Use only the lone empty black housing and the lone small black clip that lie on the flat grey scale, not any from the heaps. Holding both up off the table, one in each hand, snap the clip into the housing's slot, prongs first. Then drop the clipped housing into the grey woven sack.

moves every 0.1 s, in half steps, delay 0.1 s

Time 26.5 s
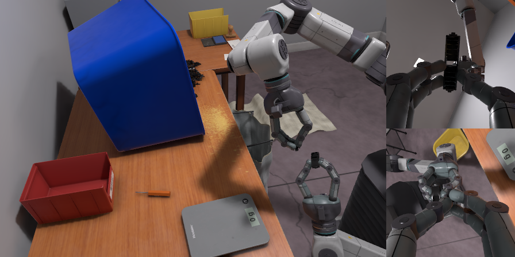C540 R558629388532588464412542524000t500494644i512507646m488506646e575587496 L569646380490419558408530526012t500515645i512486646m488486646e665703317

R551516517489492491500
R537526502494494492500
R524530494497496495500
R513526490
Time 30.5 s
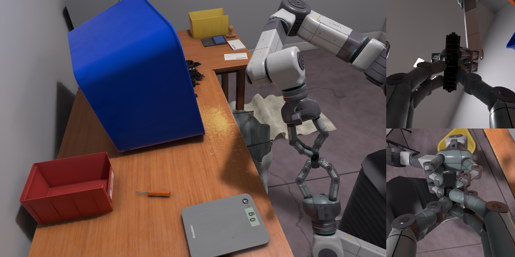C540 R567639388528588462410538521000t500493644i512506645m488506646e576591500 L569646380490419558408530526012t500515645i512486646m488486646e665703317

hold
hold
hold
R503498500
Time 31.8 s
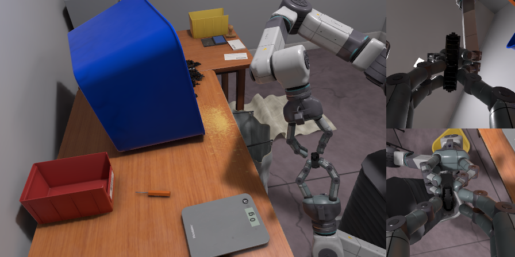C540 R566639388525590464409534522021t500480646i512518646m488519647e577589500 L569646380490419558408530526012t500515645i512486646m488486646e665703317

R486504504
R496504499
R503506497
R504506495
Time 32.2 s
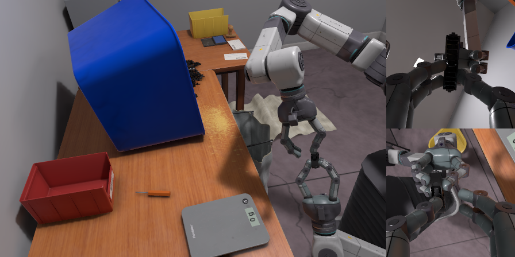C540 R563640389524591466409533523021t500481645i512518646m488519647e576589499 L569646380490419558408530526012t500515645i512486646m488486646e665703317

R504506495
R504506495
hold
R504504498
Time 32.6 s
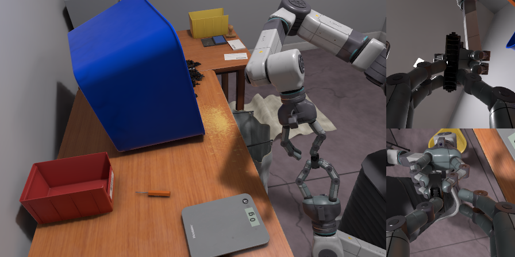C540 R564641389524591466409533523020t500481645i512518646m488519647e576590499 L569646380490420559408530526012t500515645i512486646m488486646e665703317

R504504498t500499501
R504502498
R503490503499500502500e505494504
R504480508497502503500
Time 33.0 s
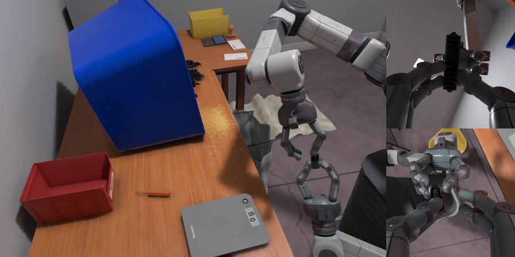C540 R564641388524591466409533523020t500481645i512518646m488519647e576590499 L569646380490420559408530526012t500515645i512486646m488486646e665703317

R514484512491504505500
R522490514484508507500
R528496516479510509500
R530498514479510509500
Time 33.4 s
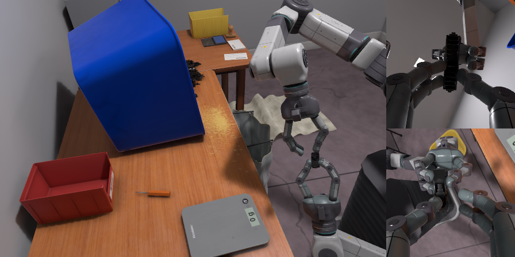C540 R566639391520589459408532524021t500480646i512518646m488519647e580591505 L569646380490419558408530526012t500515645i512486646m488486646e665704317

R523508504484508507500
R515516494488504505500
R509518489492502504500
R507514488495502503500
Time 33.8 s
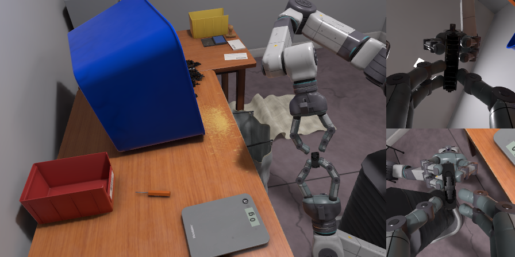C540 R570642391512583446408530525021t500480646i512518646m488519647e586597514 L569646380490419558408530526012t500515645i512486646m488486646e665704317

R505508491
hold
hold
hold
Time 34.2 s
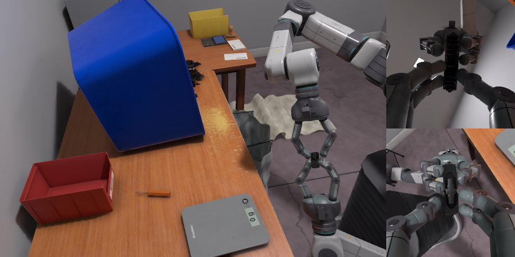C540 R571643390511583445408529525021t500480646i512518646m488519647e586597514 L569646380490419558408530526012t500515645i512486646m488486646e665704317

Rt500506499i500495500m500495500
hold
Rt500506500i500495500m500495500
Rt500504499i500497499m500497499
Rt500514494i500489496m500489496
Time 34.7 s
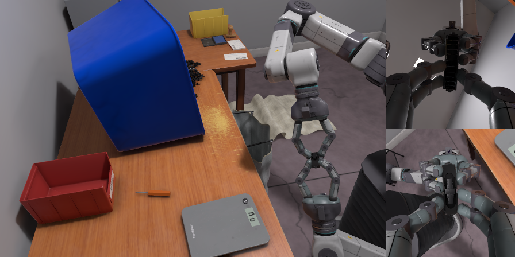C540 R571643390511583445408529525015t500484646i512516647m488516647e586597514 L569646380490419558408530526012t500515645i512486646m488486646e665704317

Rt500523488i500482492m500482492
Rt500525486i500480490m500480490
Rt500525487i500479491m500479491
Ri500479491
R503496500
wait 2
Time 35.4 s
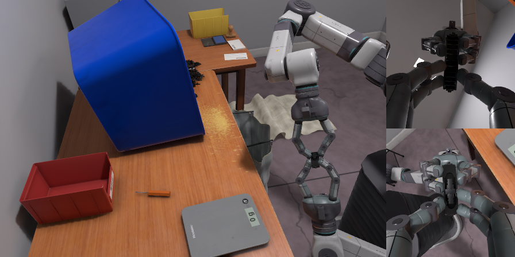C540 R571643390511583445408529525012t500486645i512515646m488515646e586597514 L569646381490419558408530526012t500515645i512486646m488486646e665704317

Lt500482492i500515494m500515494
R500492500 Lt500494497i500505498m500505498
R498482506 Lt500501500i500499500m500499500
R494468513e510492506 Lt500501500i500499500
R490456528502500501500 Lt500501500i500498500m500498500
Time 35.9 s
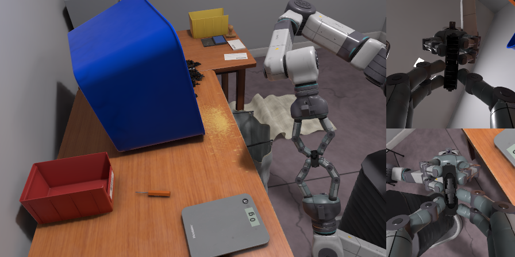C540 R570642391511583445408529525012t500486645i512515647m488515646e586597514 L569645381490419558408530526015t500517645i512485646m488485646e665704318

R485454545506500502500 Lt500502500i500497500m500497500
R484476572512498507500 Lt500505500i500494500m500494500
R481494597519496511500 Lt500505500
R484508612525496513500e552518541
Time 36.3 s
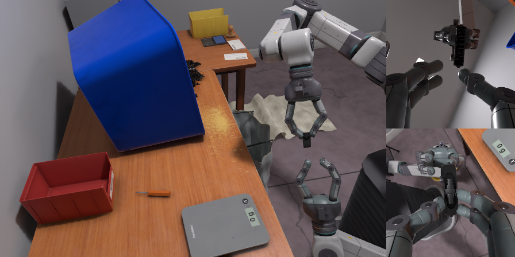C540 R567635404508586450406524526012t500486645i512515647m488515646e592597519 L569646380490419558408530526022t500520645i512481646m488481646e665703317

R483514619528496516500e556522542 Li500498500
R485518623528494516500e557532540 Lt500501500
R484518622528494516500
R485524621527496515500
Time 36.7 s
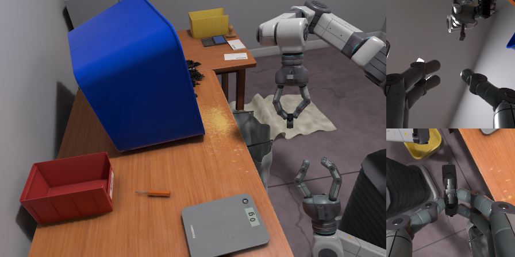C540 R562639430499594467404509526012t500486645i512515647m488515646e605603529 L569646380490419558408530526027t500523645i512478646m488479646e665703317

R486534619527496515500
R489544619527496515500 Lm500499500
R493550611525496513500
R494558610524496512500e571558515
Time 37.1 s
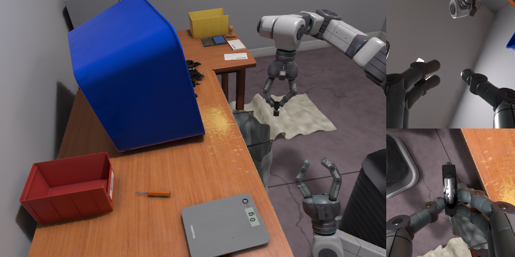C540 R559647457490598484403494523012t500486645i512515647m488515646e620614536 L569646381490419558408530526028t500523645i512478646m488478646e665703317

R495566608522496514500e578562510
R497574602521496512500e576562503
R499578598519496511500e579554499
R501584592518498510500e580546494
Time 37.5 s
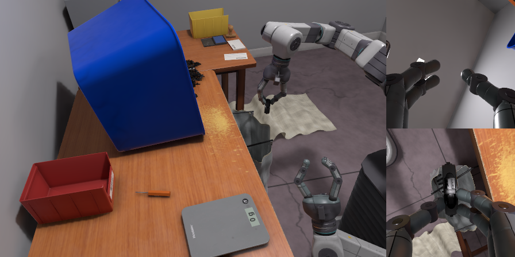C540 R558663480481598498403482519012t500486645i512515647m488515646e637628538 L569646381490419558408530526028t500523645i512478646m488478646e665703317

R501586592518498510500e579536490
R503588589518498510500e571528487
R502588585515498510500e563520485
R499596582514498509500e551516486
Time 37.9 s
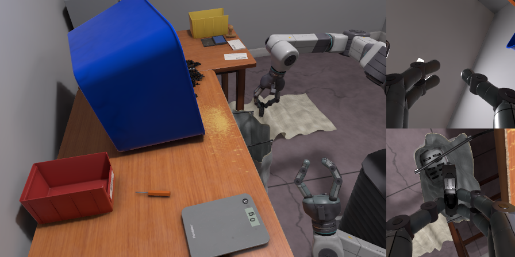C540 R558684502474596511405473514012t500486645i512515647m488515646e658638535 L569646380490419558408530526028t500523645i512478646m488478646e665703317

R492598577514498509500e531492495
R486604569512498507500e502464507
R479608559509498505500e467438517
R473608545505498504500e432436521
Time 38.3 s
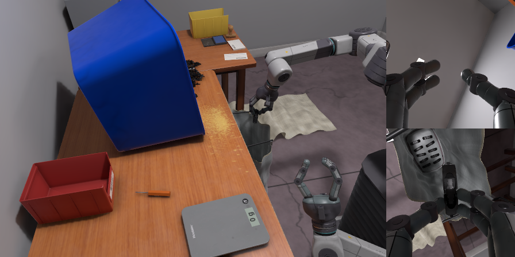C540 R555704516470594517406468510012t500486645i512515647m488515646e662635535 L569646381490419558408530526028t500523645i512478646m488478646e664703317

R469612537505500504500e408442519
R468608528e396464512
R465600520e391478505
R469588515499500502500e396490496
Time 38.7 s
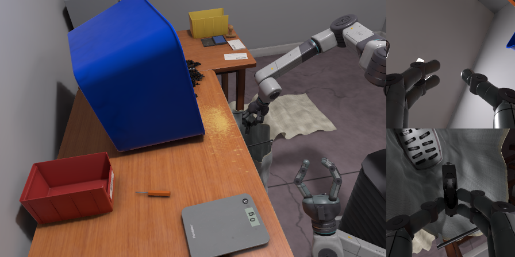C540 R548729525469593520406467509012t500486645i512515647m488515646e645624539 L569646381490419558408530526028t500523645i512478646m488478646e665703317

R473578514e404500490
R477566512
R481558510
R491532505
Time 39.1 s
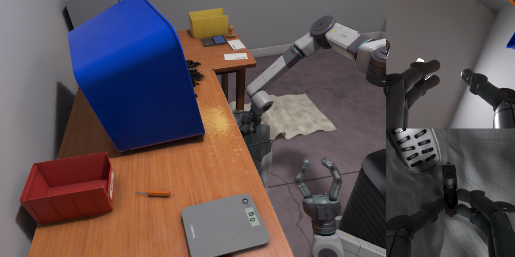C540 R542747528469593519406466509012t500486645i512515647m488515646e622624536 L569646380490419558408530526028t500523645i512478646m488478646e665703317

hold
hold
hold
hold
